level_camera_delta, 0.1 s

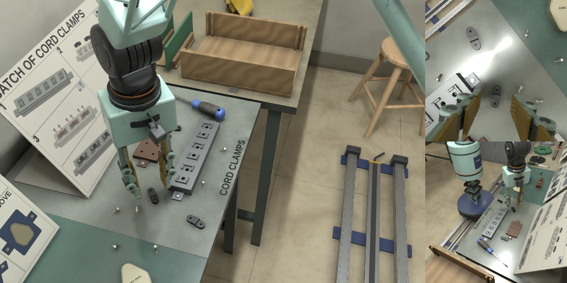R -133 672 538, 0 100 0, -90 0 -44, 54. Camera 726, 0 71 70, 100 0 0

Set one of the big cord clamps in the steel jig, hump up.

R500500500500500500478
